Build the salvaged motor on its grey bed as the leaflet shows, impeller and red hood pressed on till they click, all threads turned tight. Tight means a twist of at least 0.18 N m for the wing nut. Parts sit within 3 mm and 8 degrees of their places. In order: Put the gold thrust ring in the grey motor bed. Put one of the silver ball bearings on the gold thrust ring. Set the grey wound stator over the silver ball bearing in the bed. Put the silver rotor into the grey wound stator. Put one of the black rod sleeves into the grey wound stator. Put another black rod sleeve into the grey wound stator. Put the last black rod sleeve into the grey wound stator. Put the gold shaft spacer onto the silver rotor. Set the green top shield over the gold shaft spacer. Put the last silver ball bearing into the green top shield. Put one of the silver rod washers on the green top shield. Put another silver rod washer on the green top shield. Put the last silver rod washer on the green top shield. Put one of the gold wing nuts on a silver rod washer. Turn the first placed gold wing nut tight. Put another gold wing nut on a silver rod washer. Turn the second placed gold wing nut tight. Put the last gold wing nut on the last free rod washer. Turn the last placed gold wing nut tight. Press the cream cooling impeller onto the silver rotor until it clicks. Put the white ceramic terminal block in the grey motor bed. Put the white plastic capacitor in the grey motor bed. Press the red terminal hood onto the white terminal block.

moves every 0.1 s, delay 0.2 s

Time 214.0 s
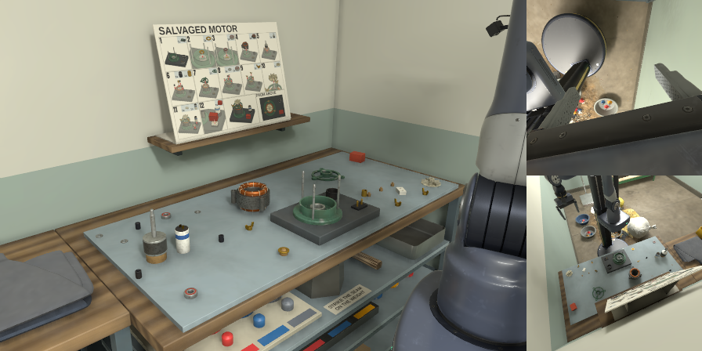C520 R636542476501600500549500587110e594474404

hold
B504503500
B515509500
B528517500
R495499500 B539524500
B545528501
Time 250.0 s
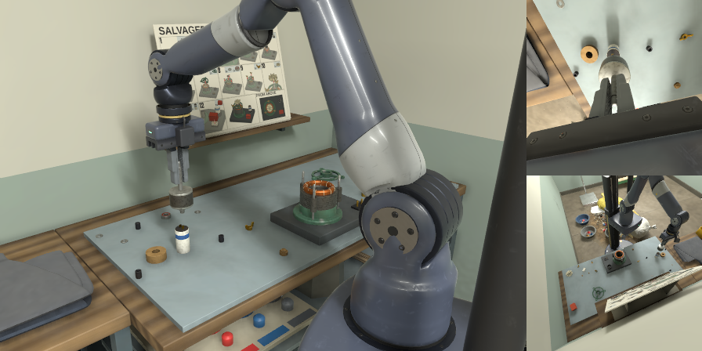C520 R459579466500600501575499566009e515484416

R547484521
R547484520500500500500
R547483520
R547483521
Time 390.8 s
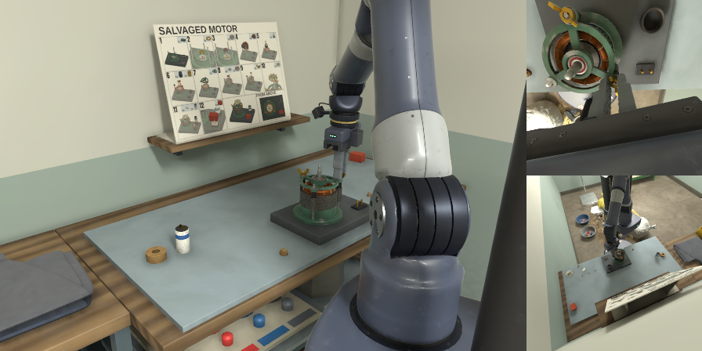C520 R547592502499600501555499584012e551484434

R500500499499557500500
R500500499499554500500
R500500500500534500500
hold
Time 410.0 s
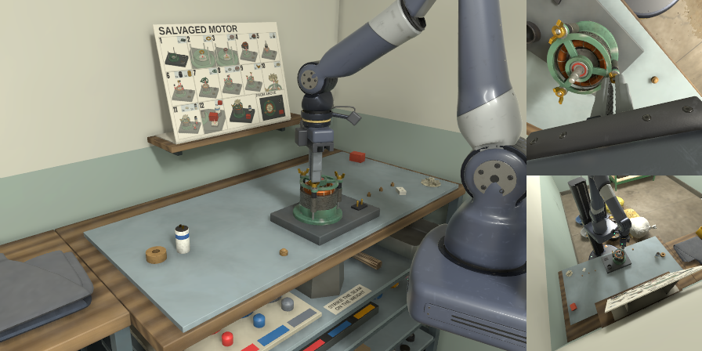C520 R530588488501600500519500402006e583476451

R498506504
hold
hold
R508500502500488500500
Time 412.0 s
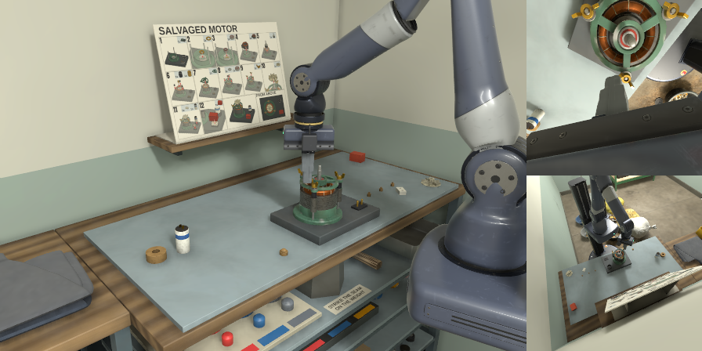C520 R526589489501600501600499502000e580478452

R520499495500473500500
R515500488501473500500
R508500483501473500500
R500500481500473499500
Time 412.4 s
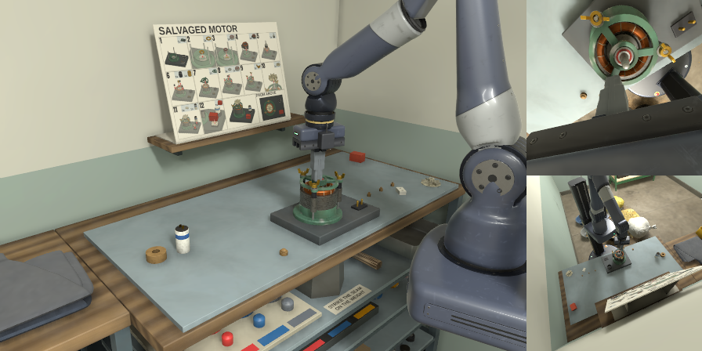C520 R533589491500600501591500541000e584476451

R492500483500473500500
R486500488499473500500
R483500495499473500500
R483500504500474500500
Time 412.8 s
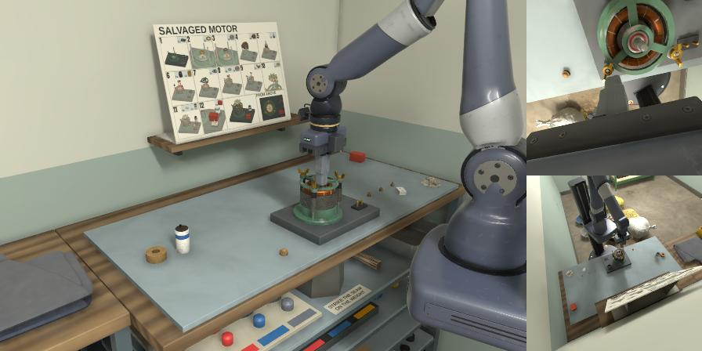C520 R533590484500600502568499574000e586475448

R485500511500473501500
R491500517500473501500
R499500519500473500500
R506499518500473501500
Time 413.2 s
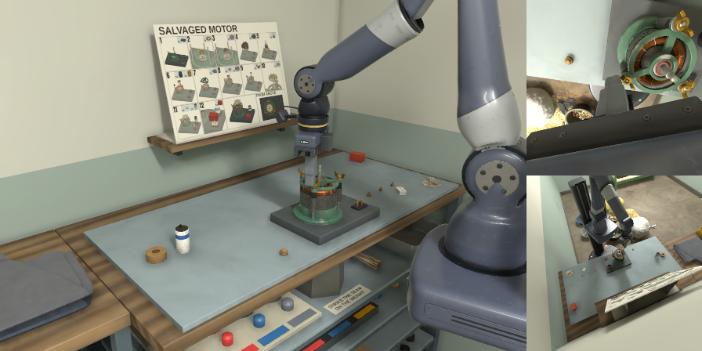C520 R526590485499600501533499594000e581477450

R513500514500473501500
R519500505501474500500
R520499498501473500500
R517499490500472500500
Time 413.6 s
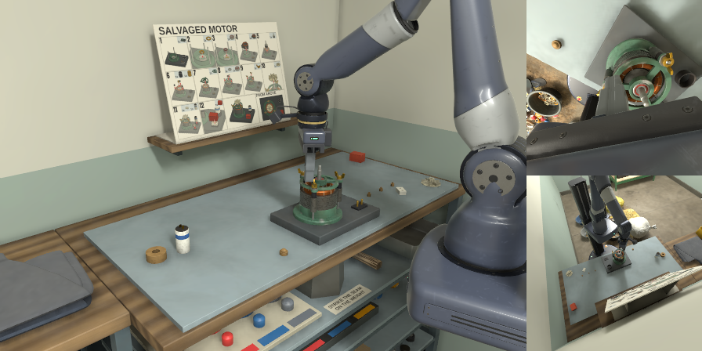C520 R528590491498600500493500600000e581477453

R511500485500473500500
R505501481500473499500
R497499481500473500500
R489499486500474500500
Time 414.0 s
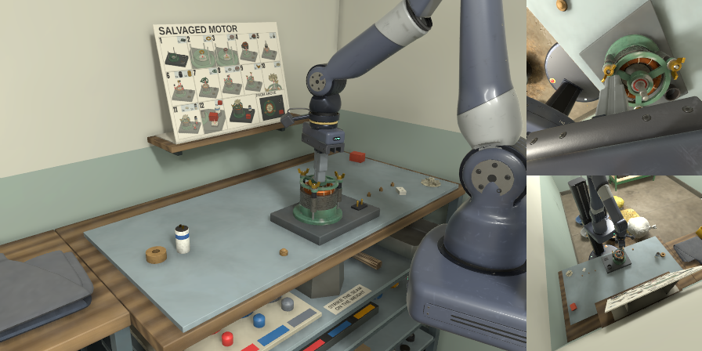C520 R534590488498600500454499589000e585476450

R484500491500473500500
R482500500500473500500
R484500508500473500500
R488500515500473501500
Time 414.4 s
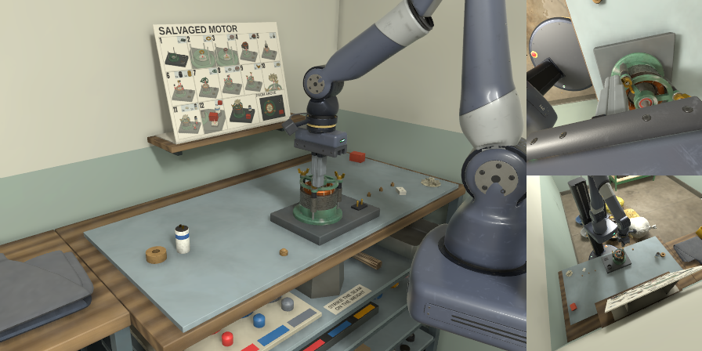C520 R530590482499600500423499563000e584476448

R495500518500473500500
R504500518500473500500
R511500516500473501500
R517500509500473501500
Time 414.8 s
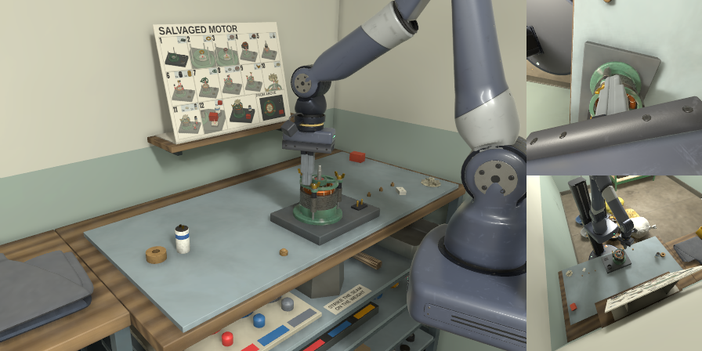C520 R525590487500600499404500527000e580478452

R520499502500473500500
R519499495501473499500
R513500488501475500500
R507500490500484500500
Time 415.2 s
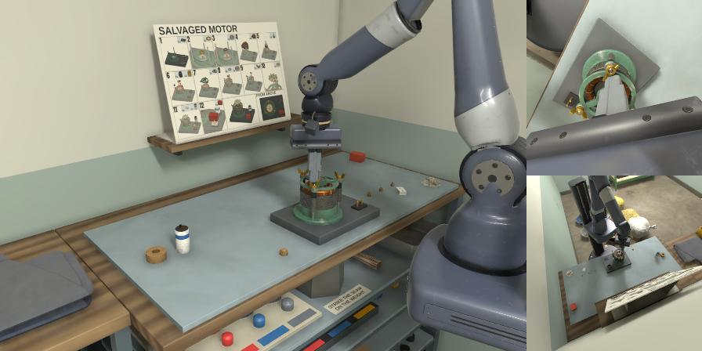C520 R531590491499600499401499487000e582477453

hold
hold
hold
R501493496499500499510
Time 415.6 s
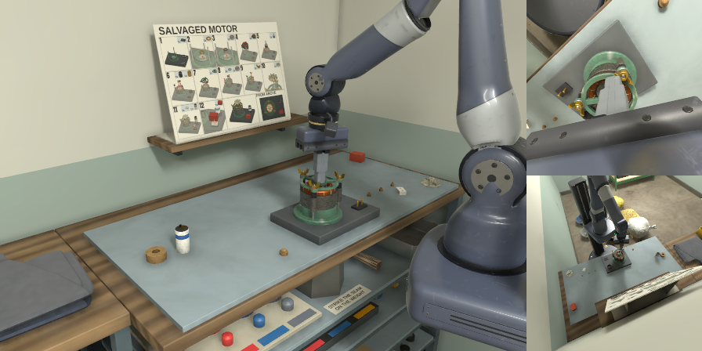C520 R533590489499600500407499464000e585476451

R494488498500500500532
R490490497500500500500
R489495497
R493499498
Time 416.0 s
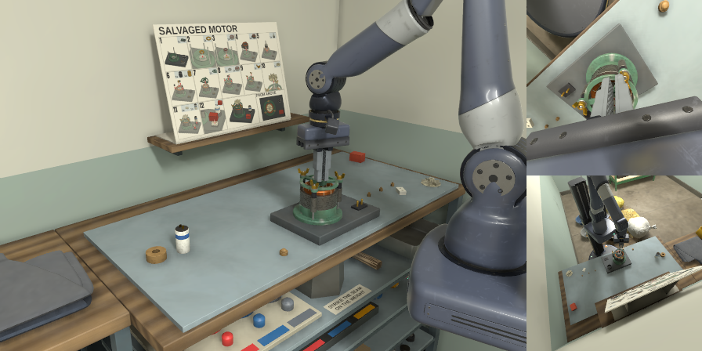C520 R533587488500600499407499464011e586475450

hold
R500500500
hold
hold
hold
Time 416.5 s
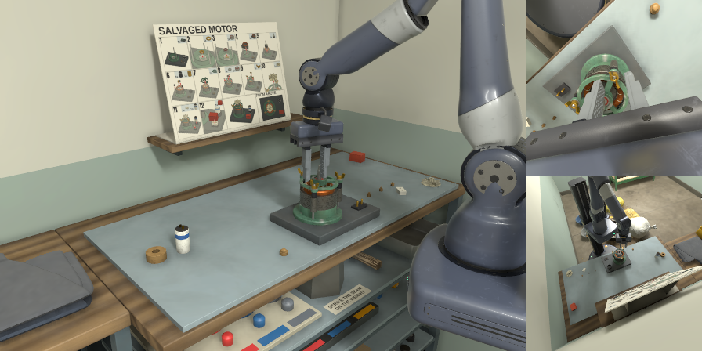C520 R530586487500600499407500464032e584476450

R501505501
R501510501
R501513501
R501511500
R501506500
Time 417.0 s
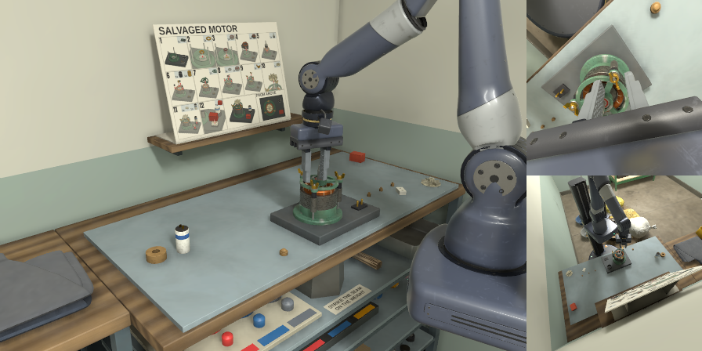C520 R530589487500600499407500464032e583476451

R501502500
hold
R500500500500500500468
hold
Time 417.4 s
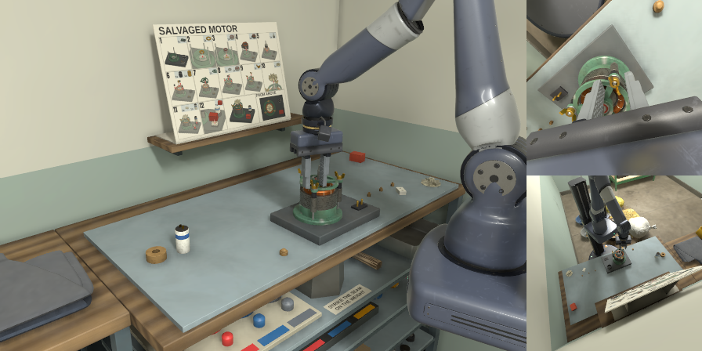C520 R530592487500600499407499464032e581477452

hold
hold
hold
hold
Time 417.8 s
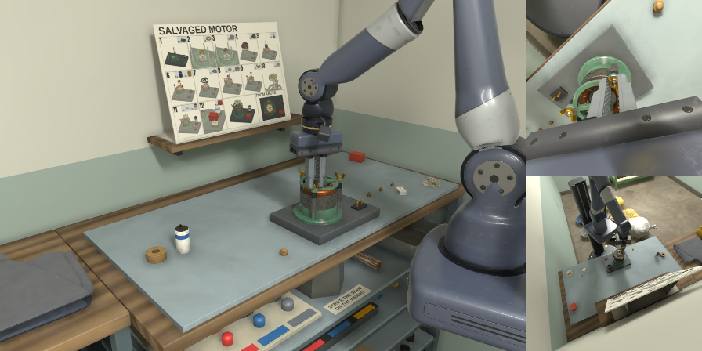C520 R530592487500600499407500464013e581477452

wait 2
R501500500500523500505
R501500500500546500500
R501500500500554500500
R501499500500555499500
